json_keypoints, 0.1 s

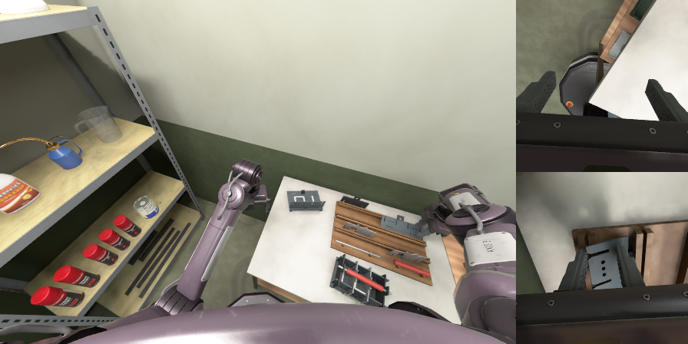R 382 -717 735, 1 0 -100, -90 44 -1, 35. L 444 1 883, 0 0 -100, 0 -100 0, 110. Base. Camera 133 -9 1452, 65 -4 -76, -6 -100 0
{"right": {"points": [381.1, -716.2, 855.4, 406.5, -728.7, 735.5, 357.0, -704.5, 735.2]}, "left": {"points": [443.9, 1.0, 1002.9, 443.6, -63.7, 882.8, 443.6, 66.3, 883.0]}, "base": [0.0, 0.0, 0.000]}

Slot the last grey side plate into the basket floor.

{"right": {"points": [379.9, -714.7, 856.3, 404.9, -727.1, 736.4, 355.6, -703.0, 736.2]}, "left": {"points": [443.5, 1.2, 1003.1, 443.3, -63.6, 883.0, 443.3, 66.4, 883.2]}, "base": [-0.1, 0.1, 0.000]}
